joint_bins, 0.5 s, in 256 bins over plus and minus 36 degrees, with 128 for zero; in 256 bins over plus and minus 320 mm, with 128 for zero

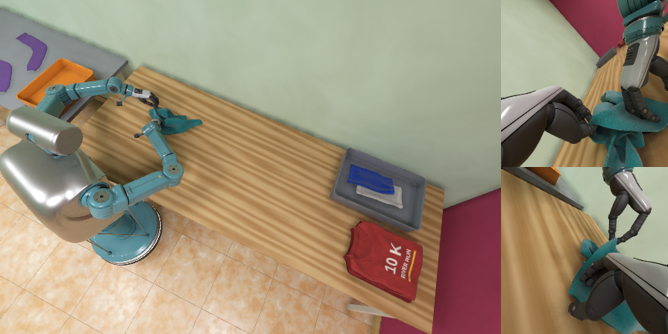R joints 82 15 -84 93 49 -58 35, 533 67 17, 2 3 -100, 68 73 4, 44, tips 15 17 124, 21 76 126, 4 76 125. L joints 71 52 -61 98 84 -34 -13, 620 167 102, 29 -31 -91, -62 66 -42, 0, tips 15 -38 124, 23 -52 124, 5 -52 126. Torso joints 211. Base. Camera 200 -815 1296, 38 24 -90, 66 -75 8

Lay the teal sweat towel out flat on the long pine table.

128 125 128 123 128 130 126 74 128 131 128 128 124 128 128 124 128 128 128 128 128 128 128 128 0 128 128 128 128 128 128 128 128 128 128 128 128 128
